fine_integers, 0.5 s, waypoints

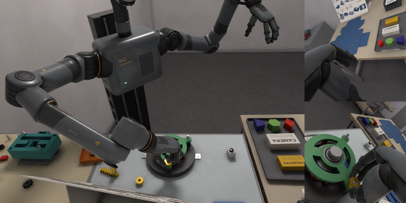R 533 -139 75, 1 -1 -100, 21 98 0, 17, tips 11 31 122, 25 64 124, 6 65 124, -13 40 64. L 370 504 281, 0 0 -100, -100 0 0, 96, tips 17 13 122, 29 -106 123, 6 -107 125, -18 -107 121. Base. Camera 935 -372 663, -72 37 -58, 53 84 -12
53287,-13923,7516,3243,31112,-83,1650,1107,3142,12196,2503,6361,12403,560,6523,12431,-1316,4010,6363,36966,50399,28082,22202,-22216,15,9600,1686,1263,12196,2906,-10597,12349,560,-10690,12459,-1799,-10702,12099,0,0,0

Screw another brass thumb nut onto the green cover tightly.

53518,-14025,7715,6277,30607,103,283,2052,4679,11727,2398,5603,12212,560,5510,12079,-1320,4016,5903,37076,50384,28056,22207,-22218,5,9600,1686,1263,12196,2906,-10597,12349,560,-10690,12459,-1799,-10702,12099,4,0,-2
